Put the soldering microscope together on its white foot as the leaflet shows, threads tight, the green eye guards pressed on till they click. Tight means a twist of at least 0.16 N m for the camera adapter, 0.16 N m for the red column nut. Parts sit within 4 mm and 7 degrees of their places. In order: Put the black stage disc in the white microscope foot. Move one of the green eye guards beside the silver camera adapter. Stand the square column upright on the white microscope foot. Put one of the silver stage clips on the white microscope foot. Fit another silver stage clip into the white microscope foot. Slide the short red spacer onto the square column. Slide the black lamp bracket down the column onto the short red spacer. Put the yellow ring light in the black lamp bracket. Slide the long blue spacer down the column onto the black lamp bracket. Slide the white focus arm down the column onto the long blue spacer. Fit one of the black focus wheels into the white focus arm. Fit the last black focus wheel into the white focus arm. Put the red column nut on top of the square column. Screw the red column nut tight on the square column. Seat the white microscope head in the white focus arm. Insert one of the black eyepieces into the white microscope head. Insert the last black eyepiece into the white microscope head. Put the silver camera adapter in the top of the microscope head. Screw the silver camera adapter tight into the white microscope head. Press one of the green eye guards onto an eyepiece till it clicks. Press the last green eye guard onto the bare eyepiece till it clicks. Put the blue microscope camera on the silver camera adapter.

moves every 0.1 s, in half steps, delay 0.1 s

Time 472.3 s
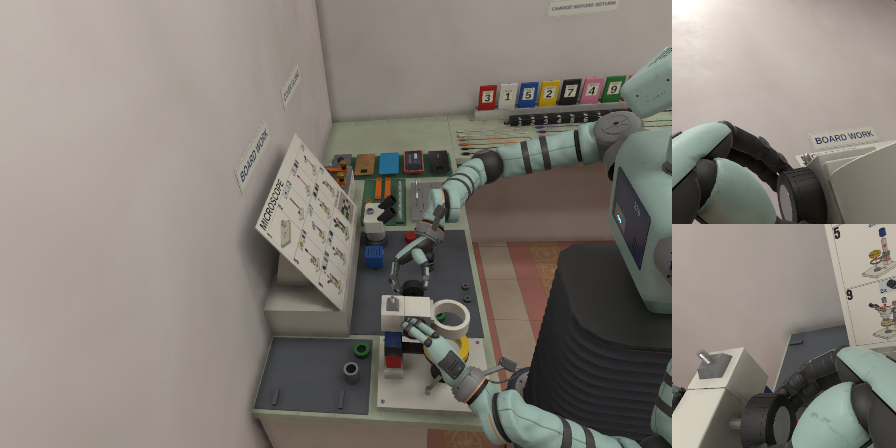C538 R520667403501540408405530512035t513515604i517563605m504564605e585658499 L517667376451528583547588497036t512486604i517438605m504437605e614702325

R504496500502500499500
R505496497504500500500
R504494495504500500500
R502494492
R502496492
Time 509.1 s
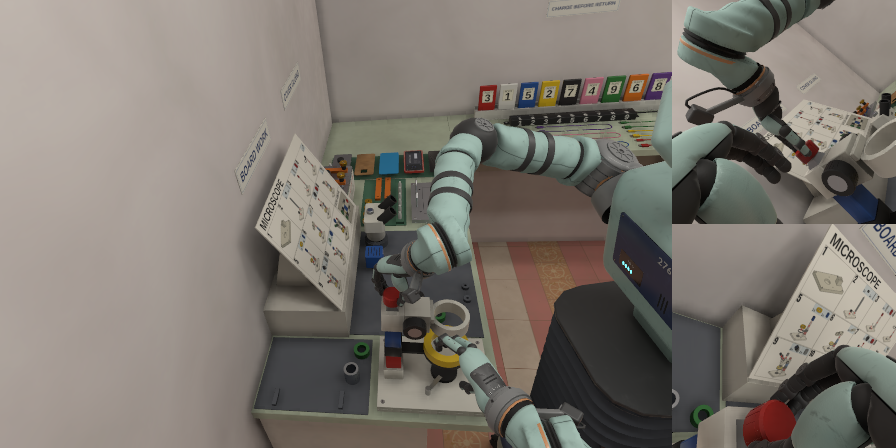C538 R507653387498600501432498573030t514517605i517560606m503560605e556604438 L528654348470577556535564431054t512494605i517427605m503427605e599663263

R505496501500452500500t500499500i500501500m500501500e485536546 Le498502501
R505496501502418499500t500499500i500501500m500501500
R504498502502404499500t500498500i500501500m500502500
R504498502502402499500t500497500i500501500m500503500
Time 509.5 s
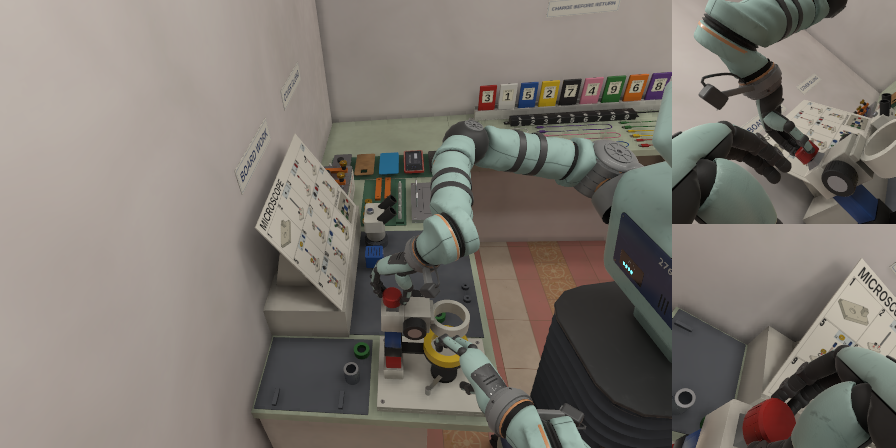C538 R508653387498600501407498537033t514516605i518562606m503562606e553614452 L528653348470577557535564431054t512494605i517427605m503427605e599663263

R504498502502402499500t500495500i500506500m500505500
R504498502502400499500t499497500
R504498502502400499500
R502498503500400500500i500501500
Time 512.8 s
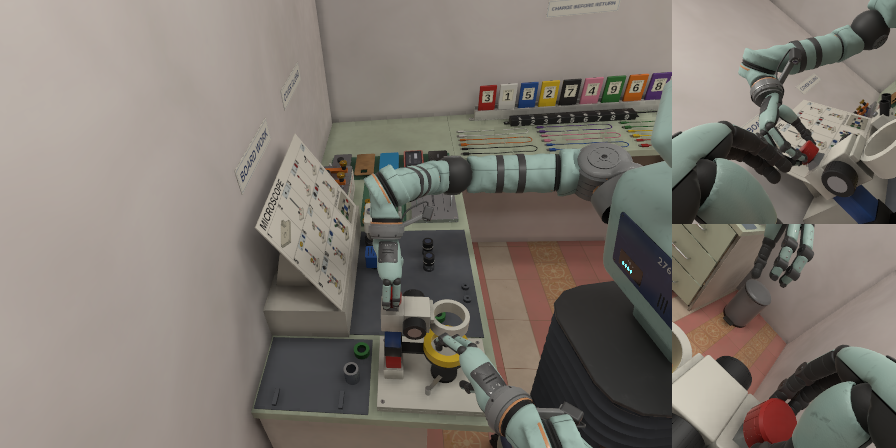C538 R508654387498600502467501406030t512517605i518559606m503559605e554636465 L528653348470577556535564431054t512494605i517427605m503427605e599663263

R502496499497600502500e503466510
R502496499497600502500
R503496501497600502500
R503496501497600502500t503506499
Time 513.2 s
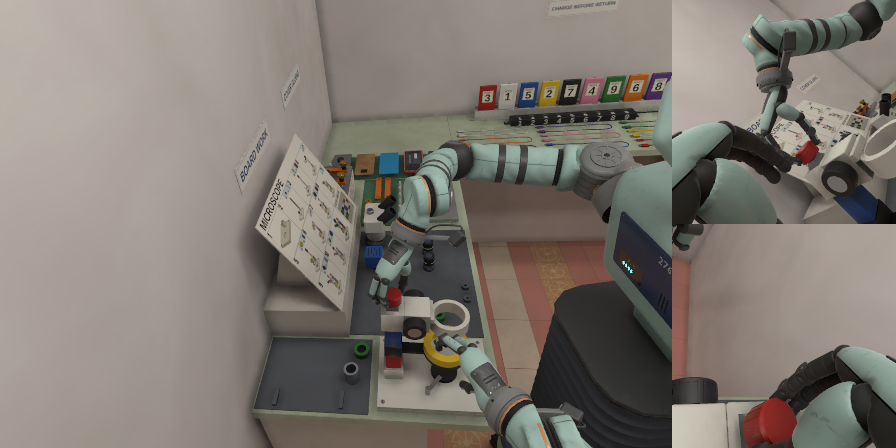C538 R508654387498600502411499455030t512517605i518559606m503560605e554626465 L528653348470577556535564431054t512494605i517427605m503427605e599663263

R502496499498600501500
R501496502498600501500
R502496503498600501500
R502494503498600501500m501497499
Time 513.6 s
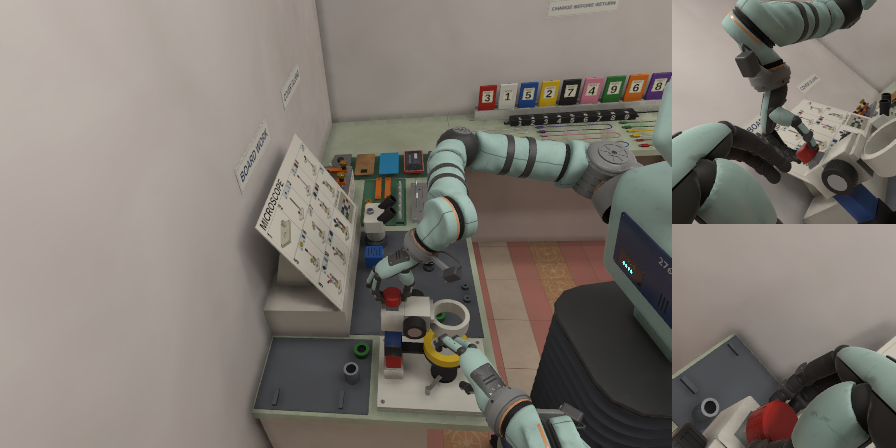C538 R507654387498600501402498518028t514518604i518558605m503560605e553616454 L528654348470577556535564431054t512494605i517427605m503427605e599663263

R502494503498592501500
R504494502498558501500
hold
R504494502500504500500t500504499i499497499
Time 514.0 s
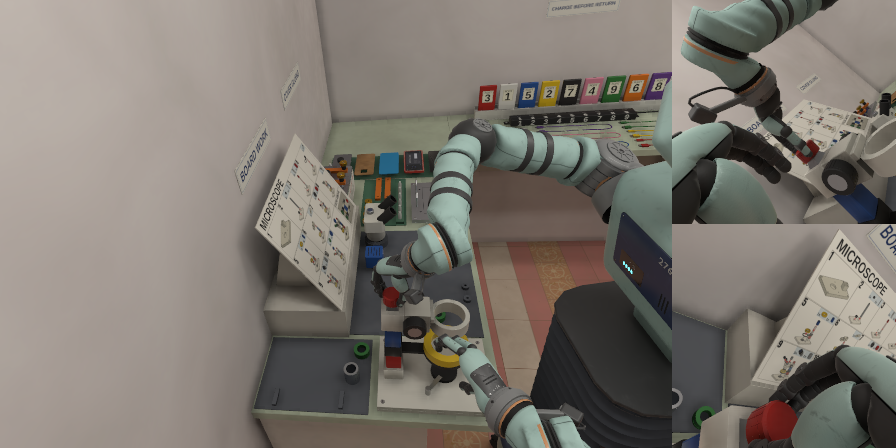C538 R507654387498600501432498573028t514518604i518558605m504560605e556604438 L528654347470577557535564431054t512494605i517427605m503427605e599662263

Ri499496499
Rt500503499i499497499m500498499
R505494501t500503500i500498500
R505494501500496500500t500501500i500499500m500499500
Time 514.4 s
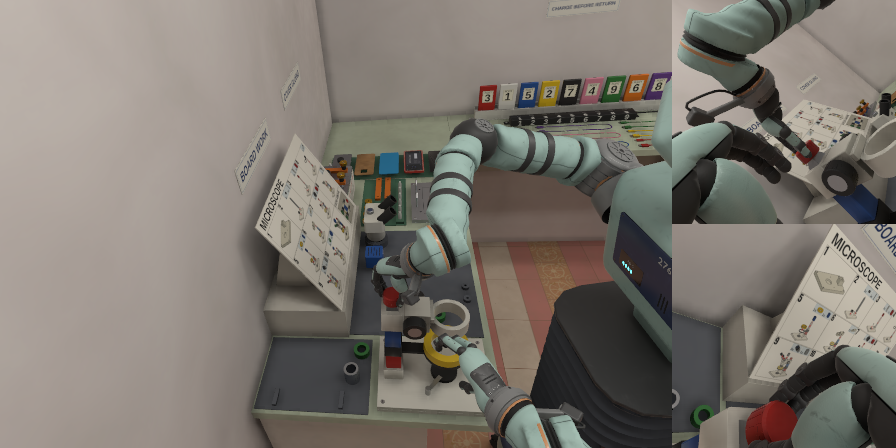C538 R507654387498600501432498573029t514518604i518558605m504560605e556604437 L528654348470577556535564431054t512494605i517427605m503427605e599662263

R504494502500486500500t500499500i500501500m500501500
R504496502500452500500t500498500m500501500e485536546 Le495502503
R505496501502418499500t500498500i500502500m500502500
R505496504502404499500t500497500i500502500m500502500
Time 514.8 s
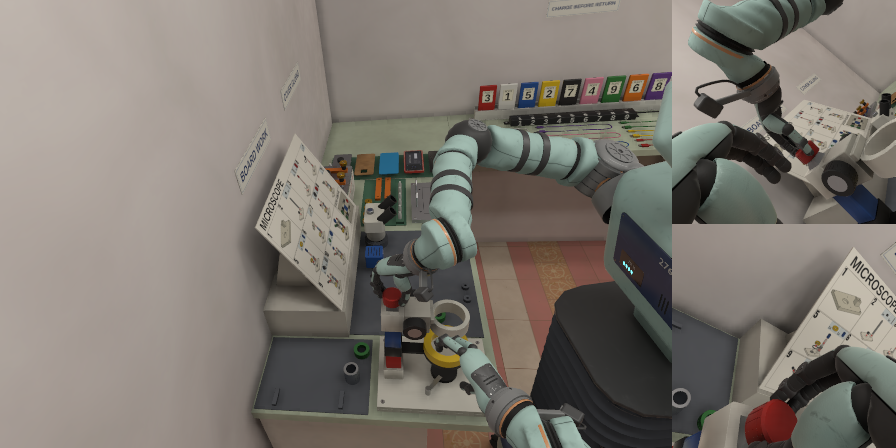C538 R507654387498600502411498546033t514516604i518561606m504562606e554610447 L528654347470577557535564431054t512494605i517427605m503427605e599663263

R504498502502402499500t500495500i500506500m500505500
R504498502502402499500t499497500i500506500
R504498502502400499500t499498500
R504498502502400499500i500501500
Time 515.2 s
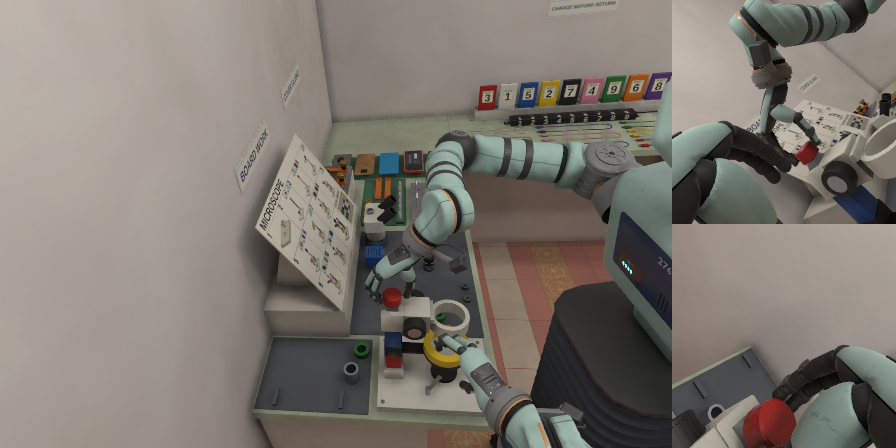C538 R508653387498600502404498472042t513513604i518567606m504567606e554625463 L528654348470577556535564431054t512494605i517427605m503427605e599663263

R502498503502402499500
R502500503502402499500e502556511
R504500502502400499500
R503498501502400499500
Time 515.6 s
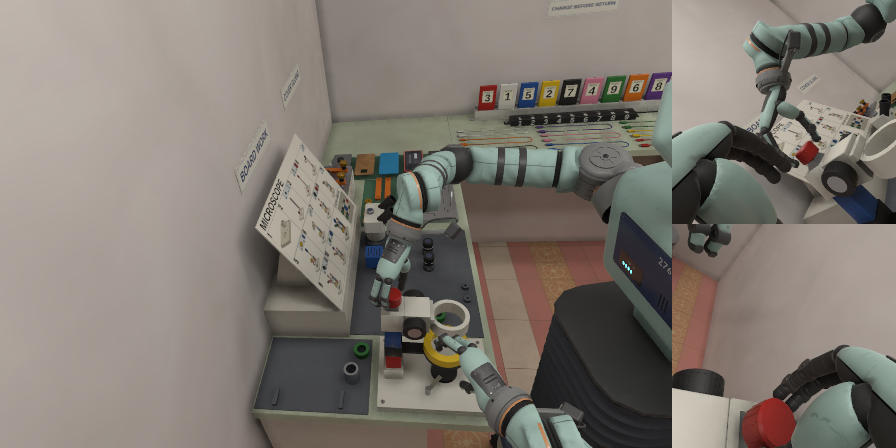C538 R508654387497600501448500414042t513512604i518567606m504567606e554636466 L528654348470577556535564431054t512494605i517427605m503427605e599663263

R501498502502400499500
R503498501502400499500
R503496501503400501500
R504496502503400501500
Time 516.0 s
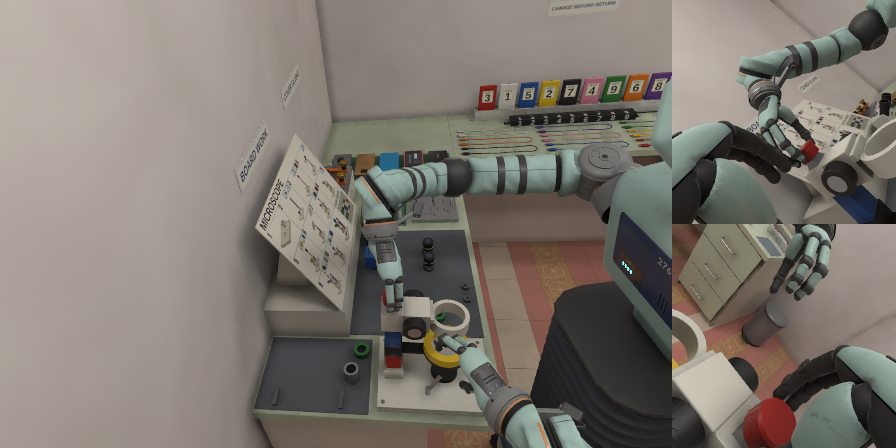C538 R508654387498600500521501402042t513512604i518567606m504567606e551636455 L528654348470577556535564431054t512494605i517427605m503427605e599663263

R504498502503408501500
R503498501503444501500
R503496501503480501500
hold
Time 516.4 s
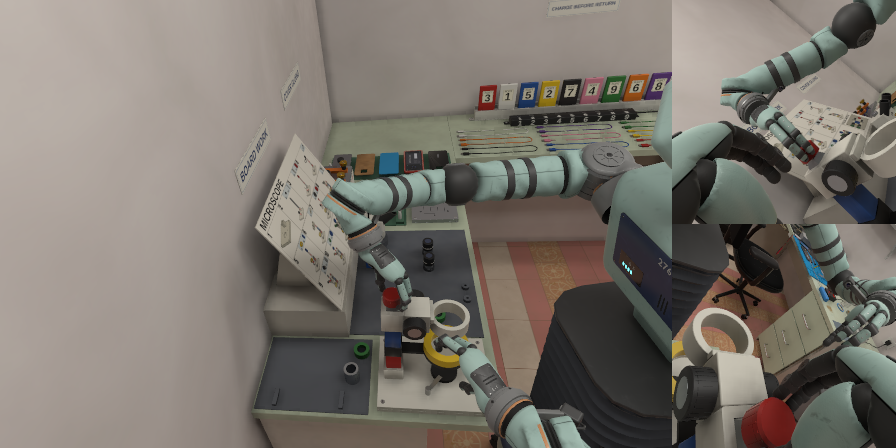C538 R508654387498600500562501421042t513512604i518567606m504567606e550630441 L528654347470577557535564431054t512494605i517427605m503427605e599663263

hold
hold
hold
R505496501498504501500t500505500i500495500m500494500
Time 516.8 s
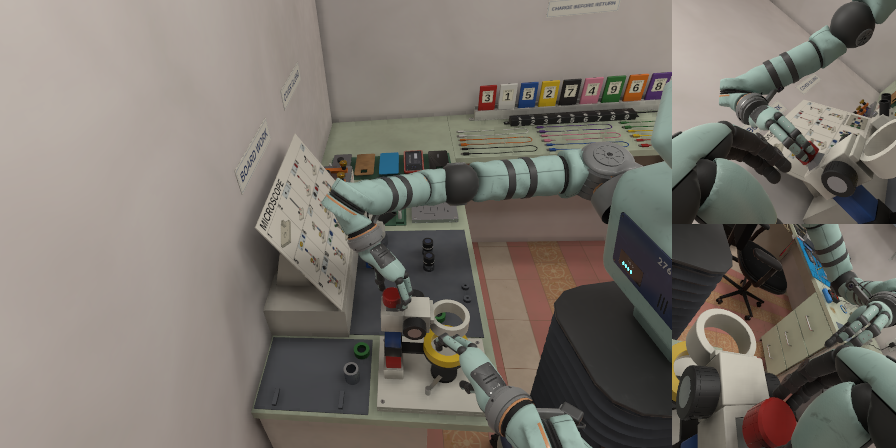C538 R508654387498600501561502421042t513512604i518567606m504567606e550630441 L528654348470577556535564431054t512494605i517427605m503427605e599663263

R507496503498508501500
Rt500505500i500494500m500494500
Rt500501500i500494500m500494500
Rt500499500i500493500m500494500
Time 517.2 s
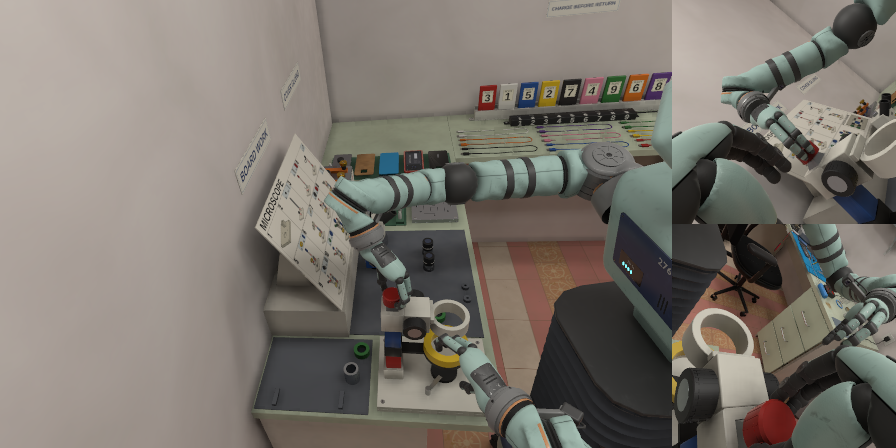C538 R508653388497600500559502419032t513516605i518561606m504561606e550631443 L528654348470577556535564431054t512494605i517427605m503427605e599663263

R503498501t500502499i500498499m500499499
Rt501507499i499497499m500500499
R502498503500508500500m500500499
R502498503499542498500
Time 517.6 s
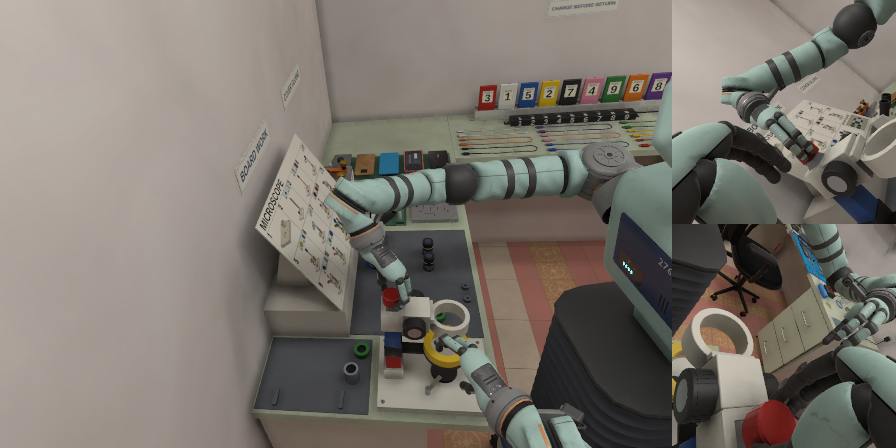C538 R508654387497600500557502418031t513516604i518560606m504560605e550632444 L528654348470577556535564431054t512494605i517427605m503427605e599663263

R504496502498578501500i500496499m500498499
R504496502497596502500e511536582
R504496502496600500500
R503496501496600500500
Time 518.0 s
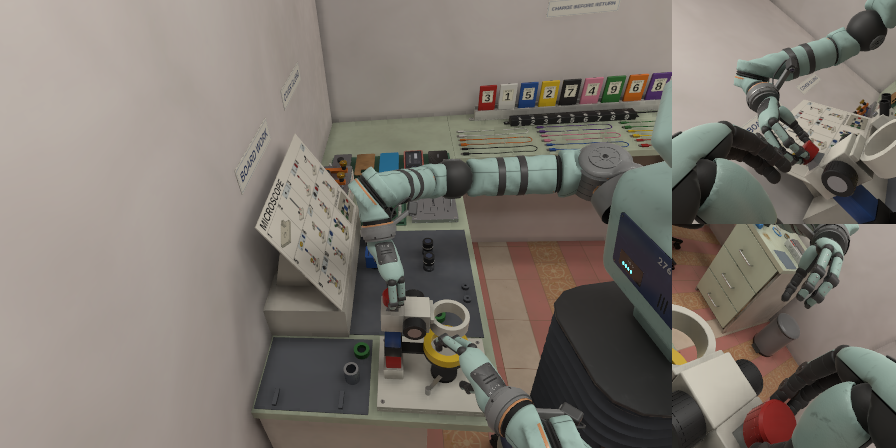C538 R508654387497600501494501400030t512517604i518560605m504560605e553637460 L528653348470577556535564431054t512494605i517427605m503427605e599662263

R503498501496600500500
R503496501497600502500
R501496502498600501500e502466508
R501496502497600499500
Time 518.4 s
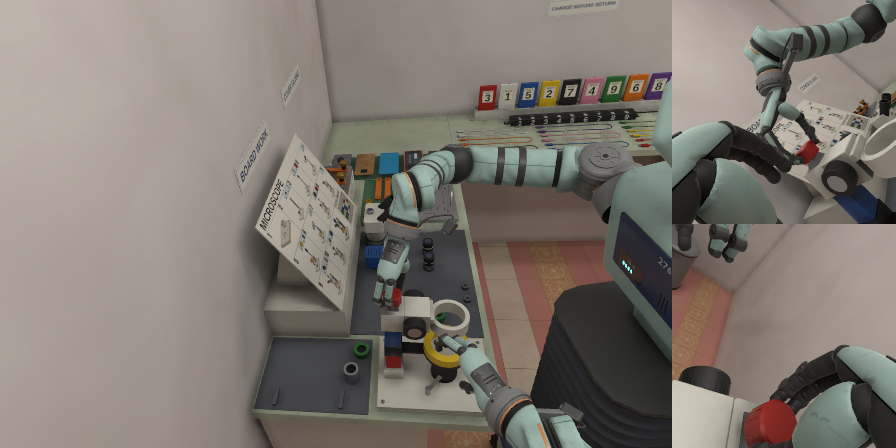C538 R508654387498600501427499431030t512517604i518560605m503560605e554632467 L528654348470577556535564431054t512494605i517427605m503427605e599663263

R503496501496600500500
R501496502498600501500
R501496502498600501500
R501496502498600501500
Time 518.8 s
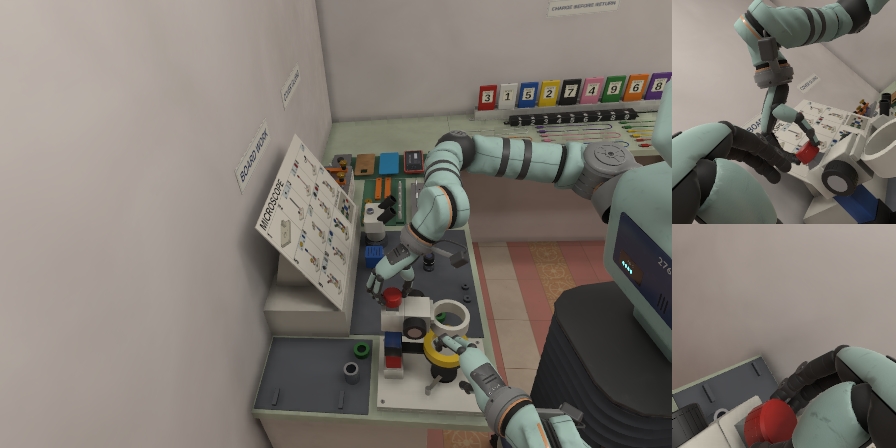C538 R508654387498600500400498499030t512517604i518560605m503560605e553619459 L528654348470577556535564431054t512494605i517427605m503427605e599663263

R501496502500600500500
R502496503500600500500
R504494502501594502500
R504494502501560502500
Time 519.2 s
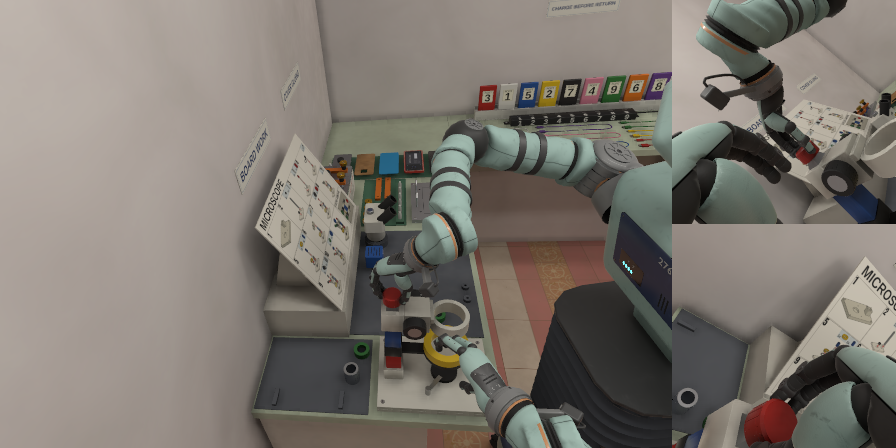C538 R507654387498600500425498567030t513517604i518560605m503560605e555605441 L528654348470577556535564431054t512494605i517427605m503427605e599663263

hold
hold
hold
R504494502500496500500t501504500i499497500m500498500
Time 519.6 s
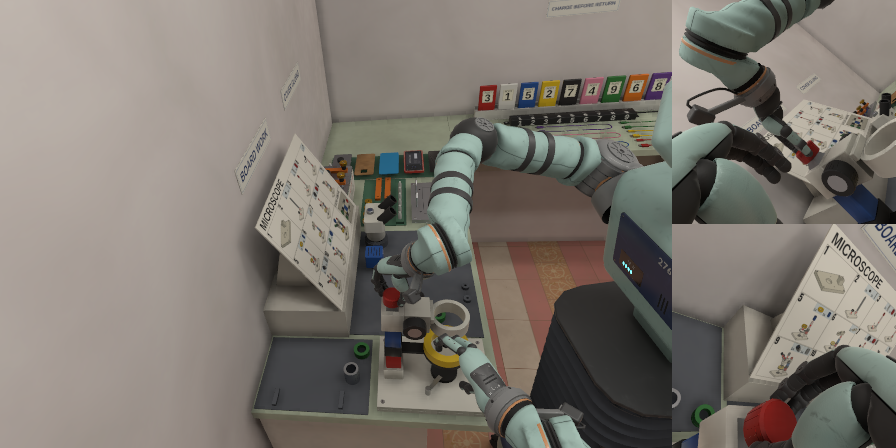C538 R507654387498600501432498573030t513517604i518560605m503560605e556604438 L528654348470577556535564431054t512494605i517427605m503427605e599662263

R503494501500486500500t500501500i500499500m500499500
R504496502502454499500t499500500i500501500m500501500
R504498502502420499500t499498500m500501500e482558576
R504496502502404499500t499497500i500502500m500502500
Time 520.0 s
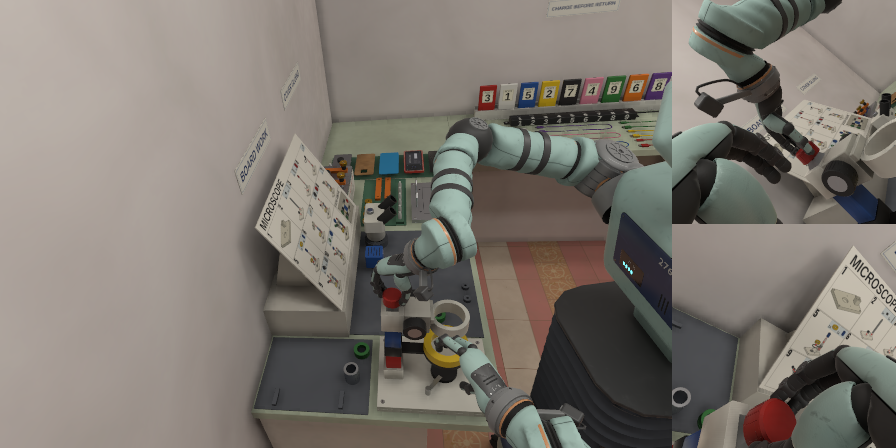C538 R508654387498600501411498546032t513517604i518562606m503562605e554609447 L528654347470577557535564431054t512494605i517427605m503427605e599663263

R504496502502402499500t500497500i500502500m500502500
R504498502502400499500t500496500i500504500m500504500
R504498502500400500500
R504498502500402500500t500498500i500503500
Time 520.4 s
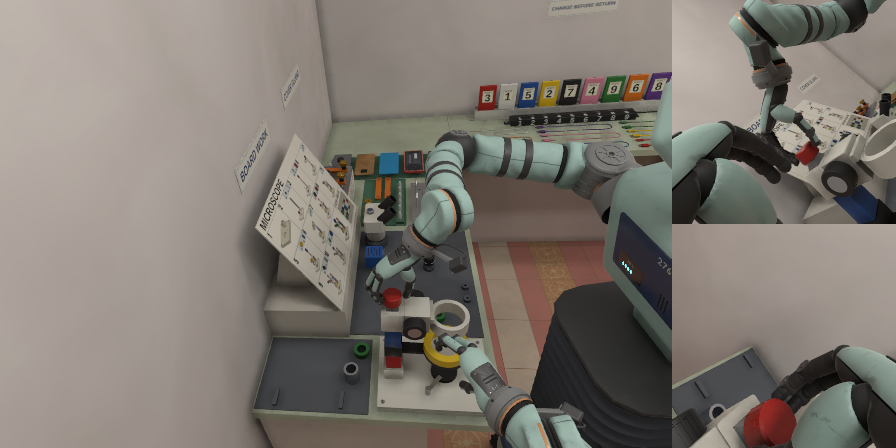C538 R508653387498600501404498473039t513513605i518565606m503565606e554625463 L528653348470577556535564431054t512494605i517427605m503427605e599663263

R502498503503400501500
R502498503502400499500
R504498502502400499500e498546492
R504498502502400499500
